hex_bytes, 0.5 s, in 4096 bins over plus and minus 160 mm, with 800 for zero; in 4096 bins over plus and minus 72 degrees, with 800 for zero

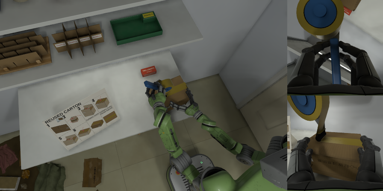R 252 1123 504, -62 10 78, 78 0 62, 126, tips 18 -74 146, 18 74 147, -18 74 147, -18 -75 146. L 74 956 494, -10 39 92, -81 50 -30, 15, tips 18 14 146, 18 -18 146, -18 -15 146, -18 16 147. Base. Camera 1335, 1 91 42, 100 -1 0

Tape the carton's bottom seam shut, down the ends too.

8007FC80180080080000080080080080080080080080080080080F80E705AE17378487FC7B3FF28008008007F37F8803800800800800800800800800800
